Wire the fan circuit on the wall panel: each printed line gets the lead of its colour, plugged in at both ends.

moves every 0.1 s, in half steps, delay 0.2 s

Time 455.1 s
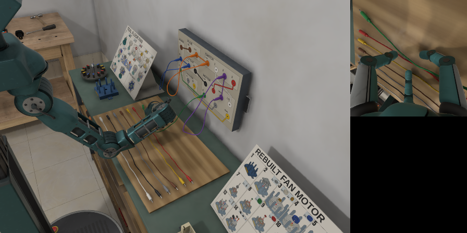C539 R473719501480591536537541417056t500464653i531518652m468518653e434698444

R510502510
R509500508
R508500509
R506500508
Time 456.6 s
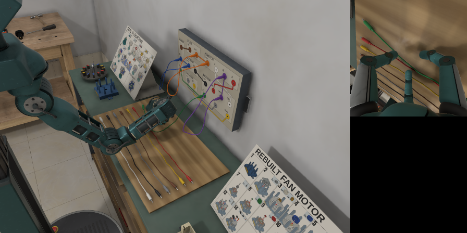C539 R473718507482593533537538415056t500464653i531518652m468518653e435696448

R438478579476508486500
R440474585474508487500
R447476587474508487500
R473486581480508488500
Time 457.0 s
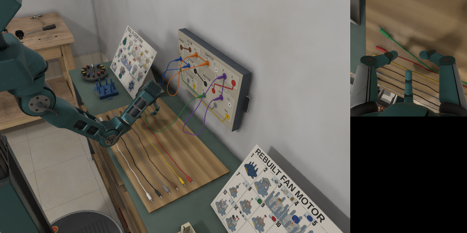C539 R462714522491598518534520408056t500464653i531518652m468518653e429696458

R498500571484506490500
R516512549489504493500
R520518525495502497500
R515514509499502498500
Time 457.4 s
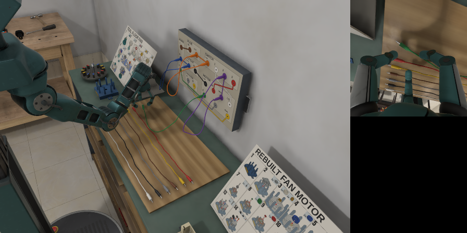C539 R458713538498600503530504405056t500464653i531518652m468518653e427688473

hold
hold
hold
Rt500496500i491495500m509495500
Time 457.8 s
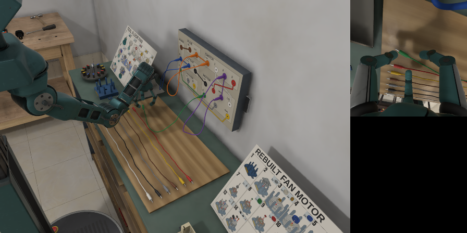C539 R461715540499600502529502404056t500464653i531518652m468518653e428686476

R500500500i491495502m509495502
Ri491495501m510494501
Ri489494500m511494500
Ri490494498m510494498
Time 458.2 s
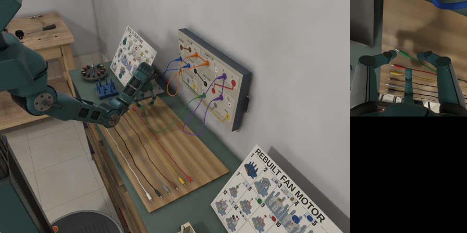C539 R460715540499600502529502404049t500460653i525514654m475515654e428686476

hold
Ri496498499
hold
hold
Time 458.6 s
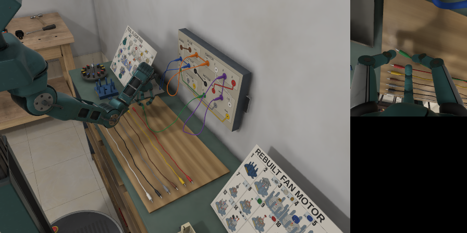C539 R460715540499600502529502404033t500460653i515509652m485509653e428686476

R496510501500506500500
R493520501500510500500
R490524500500512500500
R491522502500510500500
R496522501499506498500
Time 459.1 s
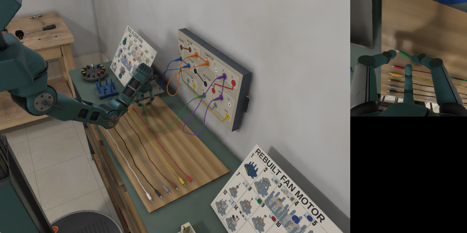C539 R460717540499600502526502403032t500460653i514508652m486508652e427687475

R498522501
R500518500500502500500
R499514498
Rt500500499
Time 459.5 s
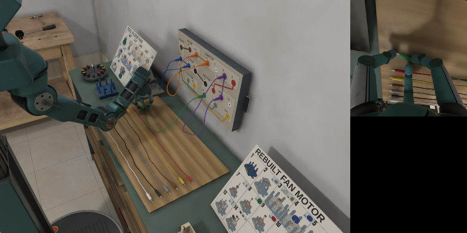C539 R459722540500600502521501402032t500460653i514508652m486508652e425689474

hold
Rt500500499
Rm500500501
Rt500501500i500500501
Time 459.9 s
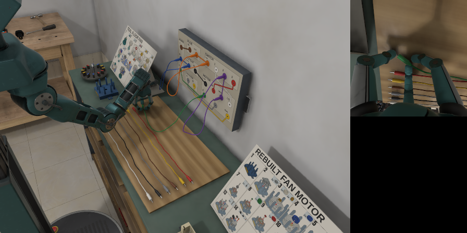C539 R458723540500600502520502402032t500459652i514508652m486508652e424690474

Rt500502500
Rt500502501
Rt500502501
Ri501500500
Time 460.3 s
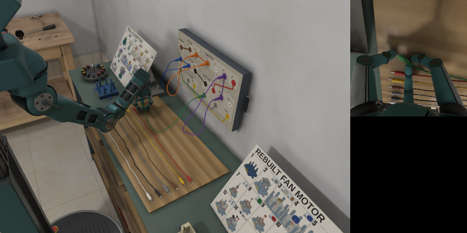C539 R458723540500600502520502402031t500460652i514508653m487508653e424690474

Rt500500501m499501500
Rt500499501i501501499
Rt500497500m498501500
Rt500496499m498501500
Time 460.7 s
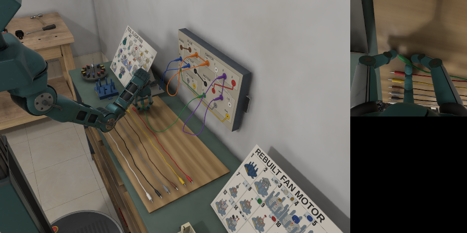C539 R459723540500600502520502402031t500461653i514508653m486508653e424690474

Rt500493499i495497500m504498500
Rt500492499i493496500m508495500
Rt500496500i493496500
Rt500501501
R503504503t500504501i496498500
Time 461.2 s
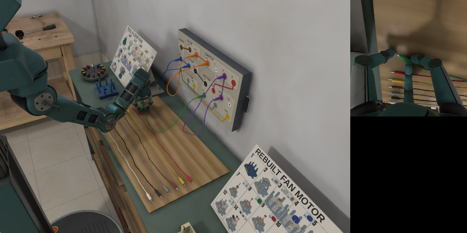C539 R458723540500600502520502402032t500454652i511506652m488507653e424690474

Ri494497499
Rt500505501i492496498
Rt500507500i491495496
Rt500509500i490494495
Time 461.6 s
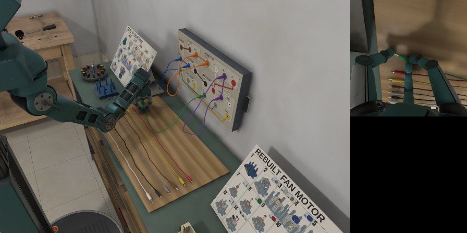C539 R459723540500600502520502402028t500454653i509505654m490506654e424690474

Rt500510498i490494493
Rt500510498i492495494
Rt500507498i495497495
Rt500497500
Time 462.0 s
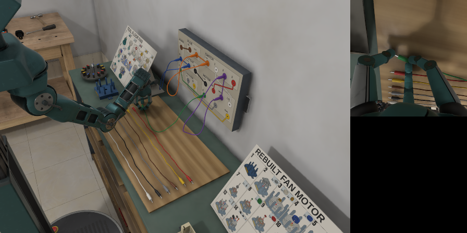C539 R459723540500600502520502402024t500459654i507504653m490506654e424690474

Ri503501498m503498500
Rt500493500i508505500m501499500
Rt500497500i508505500m500500501
Rt500498500i510506501m497502501
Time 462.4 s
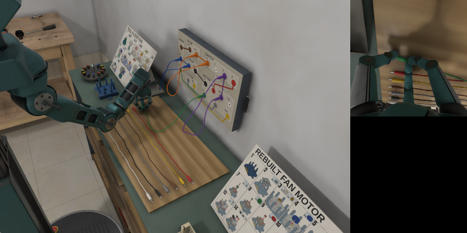C539 R459723540500600502520502402021t500462652i507504651m491505654e424690474

Rt500501500i503502501m494504501
Rt500502500i499500501m491505501
Ri497498501m489506501
Rm488507503
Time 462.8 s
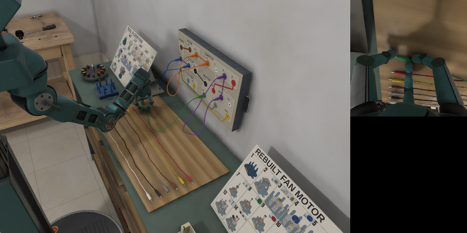C539 R459723540500600502520502402030t500459652i516509651m491505653e424690474

Ri498499500m489507504
Rm494503504
Rm501499502
Rm508496500
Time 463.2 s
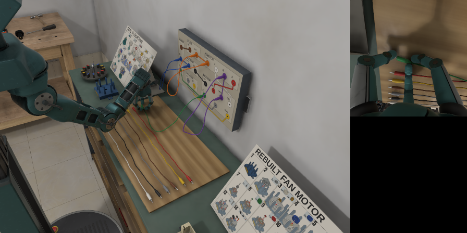C539 R459723541500600502520502402031t500461652i513508652m485508653e424690474

Rm508495500
Rm508495500
Rm508495499
Rm506497498
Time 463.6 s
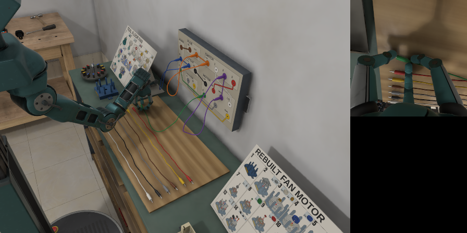C539 R458723540500600502520502402028t500461652i513507652m489507654e424690474

R504498505m503498497
R503484503m495503499
R501474502m492505500
R499472498m491505500
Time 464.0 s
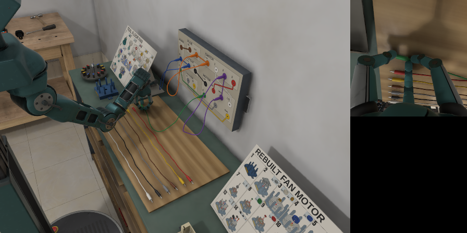C539 R458723540500600501520501402024t500461652i513507652m494504654e424690474

R499480498t500499500i501500500m496503500
hold
hold
hold
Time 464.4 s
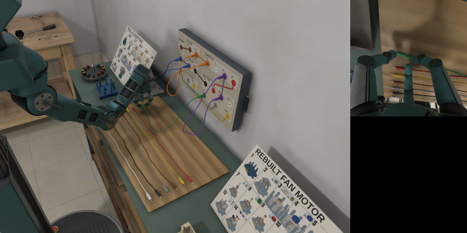C539 R458718540500600502520502402030t500461652i513507652m486508653e425688475

hold
R500502500500494500500
R498504501500488500500
R498508504500482500500
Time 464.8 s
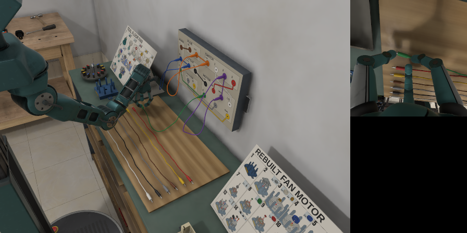C539 R459718540500600502520502402031t500460652i513508652m486508653e425688475

R497510505500480500500
R498508504500482500500
R498508504501486502500
R498512501
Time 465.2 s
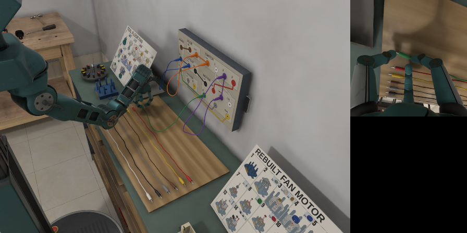C539 R458719541500600502531501405031t500460652i513508652m486508653e426687476

R500518500500498500500
R502518499
R500514500
hold
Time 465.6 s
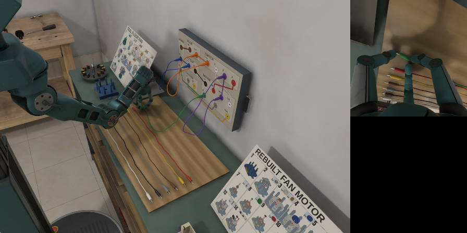C539 R458722542499600502537502407031t500460652i513508652m486508653e426687476

hold
Rt500500501m500500499
hold
hold
